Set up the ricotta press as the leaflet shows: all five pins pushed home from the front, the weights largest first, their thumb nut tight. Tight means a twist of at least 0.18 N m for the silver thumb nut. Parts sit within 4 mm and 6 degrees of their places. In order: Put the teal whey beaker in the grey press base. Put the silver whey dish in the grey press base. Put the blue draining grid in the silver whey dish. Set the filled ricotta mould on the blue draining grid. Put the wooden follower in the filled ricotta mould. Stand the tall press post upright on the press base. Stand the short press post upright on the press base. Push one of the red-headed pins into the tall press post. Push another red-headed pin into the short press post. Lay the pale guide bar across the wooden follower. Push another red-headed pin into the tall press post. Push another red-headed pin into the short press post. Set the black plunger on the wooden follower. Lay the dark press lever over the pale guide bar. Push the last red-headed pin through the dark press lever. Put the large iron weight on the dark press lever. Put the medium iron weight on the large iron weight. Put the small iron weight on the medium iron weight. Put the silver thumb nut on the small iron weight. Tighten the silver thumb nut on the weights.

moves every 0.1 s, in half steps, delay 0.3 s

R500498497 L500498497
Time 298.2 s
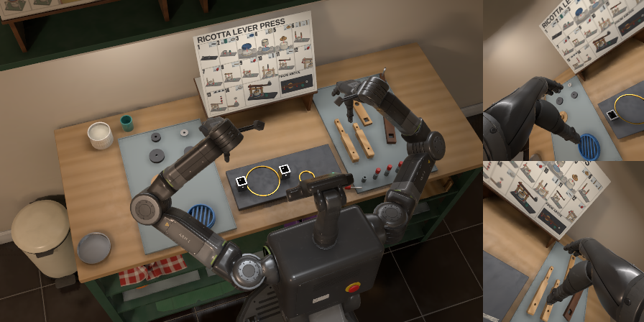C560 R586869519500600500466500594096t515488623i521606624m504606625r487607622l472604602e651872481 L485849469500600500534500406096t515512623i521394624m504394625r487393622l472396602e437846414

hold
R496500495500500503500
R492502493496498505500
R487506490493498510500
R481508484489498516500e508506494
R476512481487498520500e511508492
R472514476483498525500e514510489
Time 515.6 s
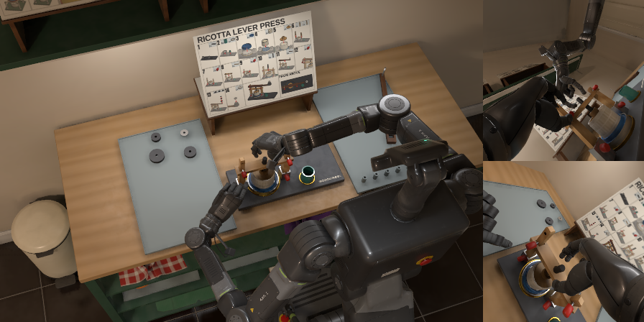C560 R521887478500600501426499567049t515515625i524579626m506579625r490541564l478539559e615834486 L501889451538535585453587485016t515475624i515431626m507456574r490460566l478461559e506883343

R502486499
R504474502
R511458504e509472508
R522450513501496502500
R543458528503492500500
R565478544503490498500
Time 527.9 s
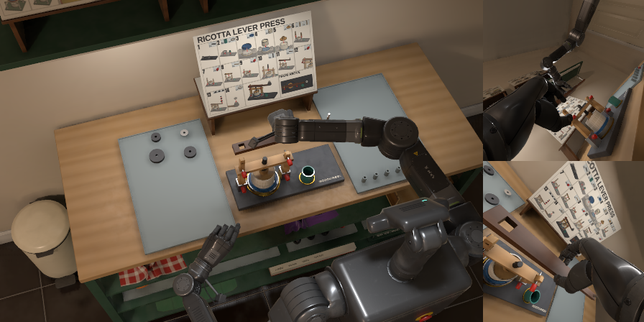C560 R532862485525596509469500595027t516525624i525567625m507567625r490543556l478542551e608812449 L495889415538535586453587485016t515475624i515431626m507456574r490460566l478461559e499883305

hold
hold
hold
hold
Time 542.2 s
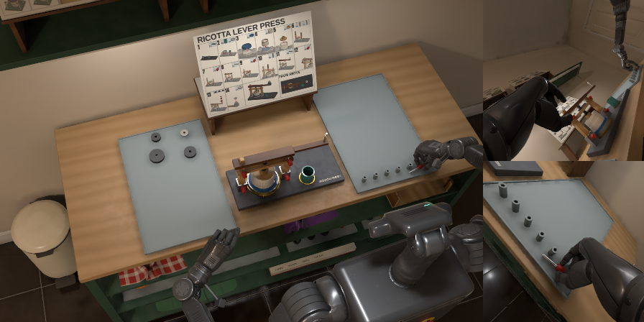C560 R665925495503599490439510579005t515533624i515562625m506544574r490541566l478539559e707837420 L495889411538535585453587485016t515475624i515431626m507456574r490460566l478461559e499883303

R498494501m500500497r500500497l501501497
R498484501m500500497r500500497
R494466499500502500500t507521492i497478490m500500497r500500497l500500498
R485448496497504500500t510520492i496478489m500500497r500500497l500500498
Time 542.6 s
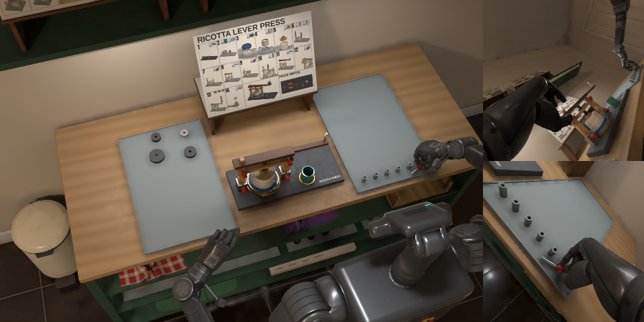C560 R665925495503599490439510579002t515535624i516560625m506544572r490540564l479539557e707837420 L495889411538535585453587485016t515475624i515431626m507456574r490460566l478461559e499883303

R466440491496508501500
R444440485492516503500t511523491i503479491m500500497r500501497l500501498
R421452477488522504500
R404464472485528504500t505524490i504480491m500500497l500501498
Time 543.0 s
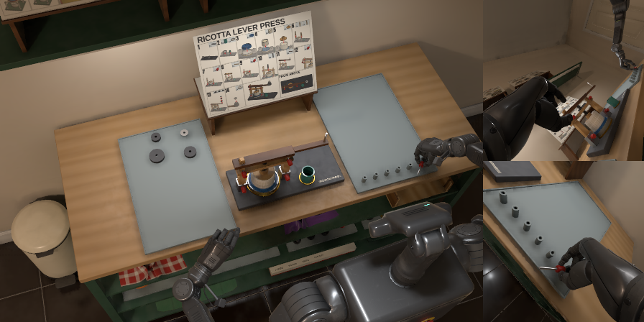C560 R664921495503599490440510579000t510537623i519559625m506544568r490540560l479540555e709834419 L495889411538535585453587485016t515475624i515431626m507456574r490460566l478461559e499883303

R392472468484530505500t502524490m500501498r499501499
R389474468482532506500
R392476468482534506500i499477489m500501499l500501499e466512538
R391476467482536506500t506523491r500501499
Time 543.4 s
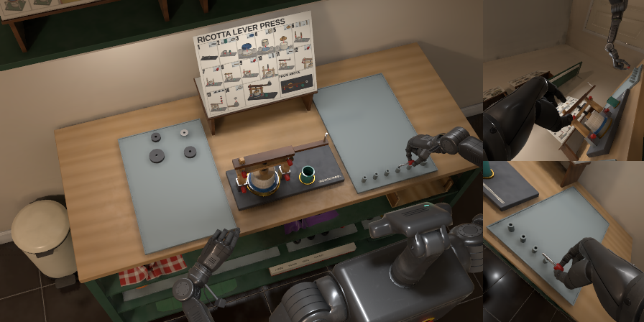C560 R650909490499598482451515586001t519535624i518559625m506544565r490541557l478541552e708832421 L495889411538535585453587485016t515475624i515431626m507456574r490460566l478461559e499883303

R391476467482536506500
R391478467482536506500i503479491
R393478467482536506500
R393476467482536506500
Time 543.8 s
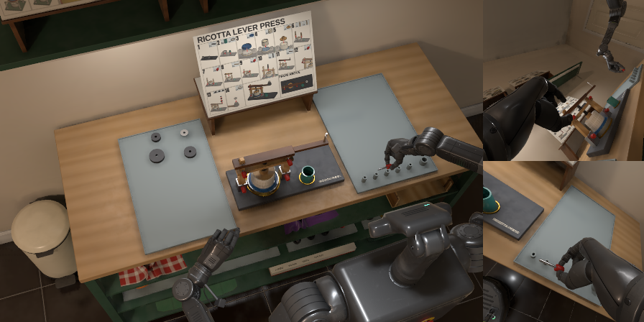C560 R627904483490595472471524593002t515535624i517559625m506545563r490542556l478542551e702835428 L495889411538535585453587485016t515475624i515431626m507456574r490460566l478461559e499883303

R395476466482536506500e433516545
R396478468482536506500t501523490
R396478468482536506500
R396478468482536506500
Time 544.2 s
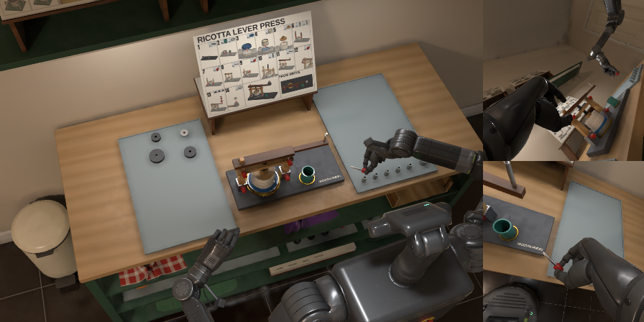C560 R605900476478591465494535594002t520535624i517559625m506545563r490543556l478542551e690841436 L494889411538535585453587485016t515475624i515431626m507456574r490460566l478461559e499883303

R398478466483536508500
R397478465482536506500e409512528
R398478466482534506500
R394476464482536506500t500522490i503478490
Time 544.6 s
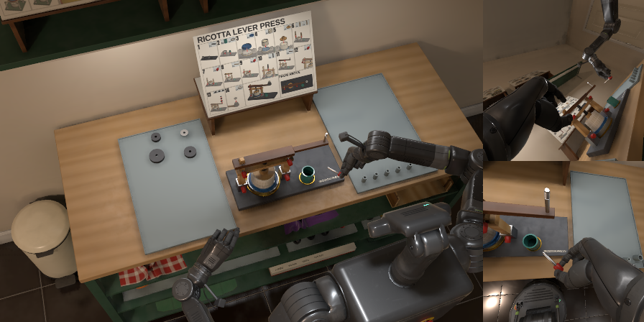C560 R586896469466586461513545588002t520535624i517559625m506545563r490543556l478542551e674844444 L494889411538535585453587485016t515475624i515431626m507456574r490460566l478461559e499883303

R395476463483536508500
R393476463483536508500
R395478463483534508500e400504500
R397476465483534508500e399498495
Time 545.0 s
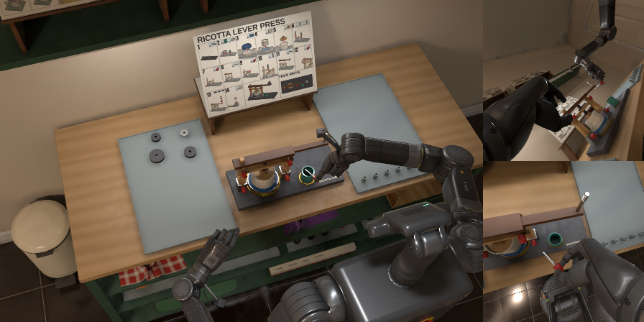C560 R562891461452579461533557575002t519535624i516559625m506545563r490543556l478542551e655847449 L494889411538535585453587485016t515475624i515431626m507456574r490460566l478461559e499883303

R397476465485534506500e399498488
R397476465485532506500t500523491e397496482
R399478468485530506500e401492477
R405478476486528505500e408488474
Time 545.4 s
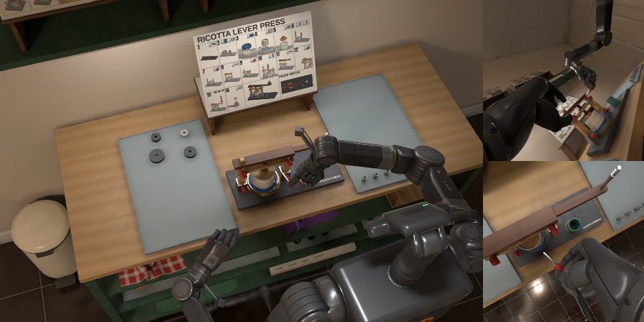C560 R542887455441572465545566560002t519535624i516559625m506545563r490543556l478542551e634848449 L494889411538535585453587485016t515475624i515431626m507456574r490460566l478461559e499883303

R418482494488524504500e421478477
R441488514492516503500e443466487
R463492527497508502500e466464495
R483494528e480470500
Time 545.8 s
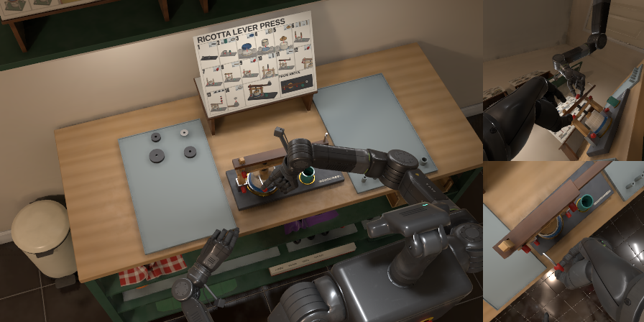C560 R518882448430566472555574539002t518535624i516559625m506545563r490543556l478542551e614847444 L494889411538535585453587485016t515475624i515431626m507456574r490460566l478461559e499883303

R494496519t500523490e493482500
hold
hold
hold
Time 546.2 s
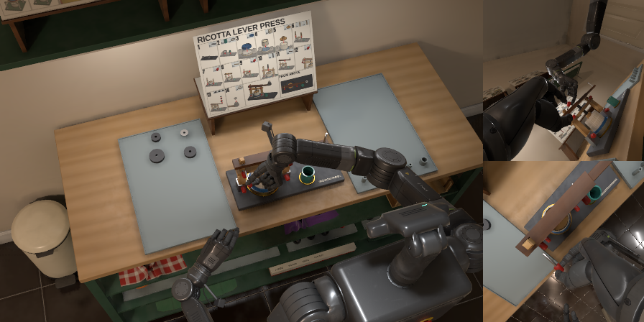C560 R509880452428564475557576532002t518535624i516559625m506545563r490543556l478542551e606840443 L494889411538535585453587485016t515475624i515431626m507456574r490460566l478461559e499883303

hold
hold
R507500500
hold
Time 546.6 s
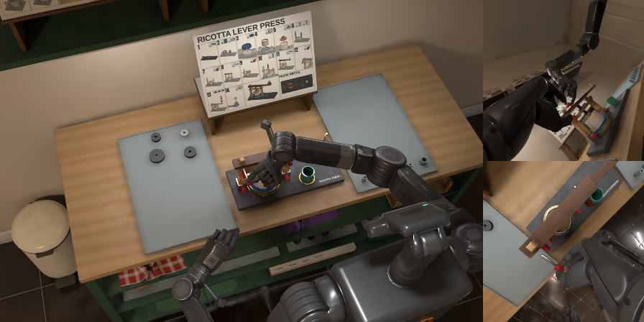C560 R508880453427564475556576532002t516535624i516559625m506545563r490543556l478542551e605839443 L494889411538535585453587485016t515475624i515431626m507456574r490460566l478461559e499883303

hold
hold
R501496502497502500500
R500496503494506499500e493486500
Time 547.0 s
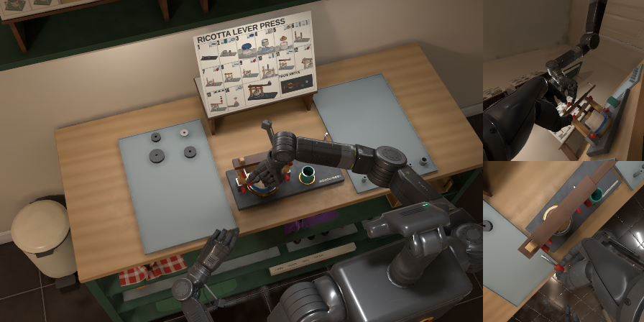C560 R509880453427564475557576532002t516535624i516559625m506545563r490543556l478542551e606840443 L494889411538535585453587485016t515475624i515431626m507456574r490460566l478461559e499883303

R499496506494506499500
R499496506494506499500e491482502
R501496504
hold
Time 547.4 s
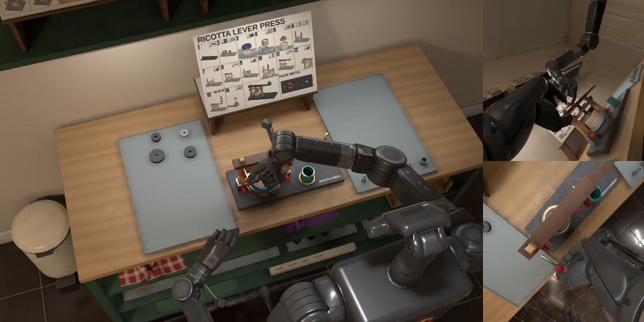C560 R509880453427564476558576529002t516535624i516559625m506545563r490543556l478542551e606839443 L494889411538535585453587485016t515475624i515431626m507456574r490460566l478461559e499883303

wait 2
R502496503
R502496506e497486502
R502498509e495480504
R501498512e494482502
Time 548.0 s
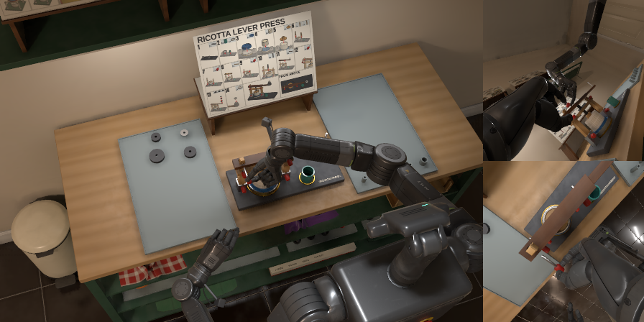C560 R508880454427564476559577526002t516535624i516559625m506545563r490543556l478542551e605837443 L494889411538535585453587485016t515475624i515431626m507456574r490460566l478461559e499883303

R498498511e494486499
R500498510e490486500
R500498510e490484500
R500498510e492486499
